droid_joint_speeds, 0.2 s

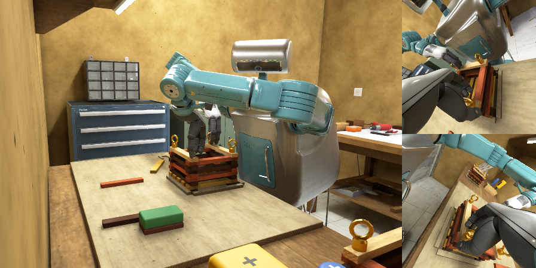R joints 150 29 -106 132 103 -38 31, 368 11 140, 0 0 -100, 29 96 0, 39, tips 15 20 124, 21 73 125, 4 74 125. L joints 123 36 -93 82 139 -95 -85, 505 151 140, 0 0 -100, 71 70 0, 39, tips 14 -19 124, 21 -73 125, 5 -73 125. Torso joints 133. Base. Camera 877 891 338, -46 -87 -18, -89 46 1

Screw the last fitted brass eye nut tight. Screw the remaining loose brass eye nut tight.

[0.00, 0.00, 0.00, 0.00, 0.00, 0.00, 0.00, 0.60, 0.002, 0.005, 0.000, 0.000, 0.000, 0.000, 0.000, 0.000, 0.000, 0.00, 0.00, 0.00, 0.00, 0.00, 0.00, 0.00, 0.61, 0.000, 0.000, 0.000, 0.000, 0.000, 0.000, 0.000, 0.000, 0.000, 0.000, 0.000, 0.000, 0.00]
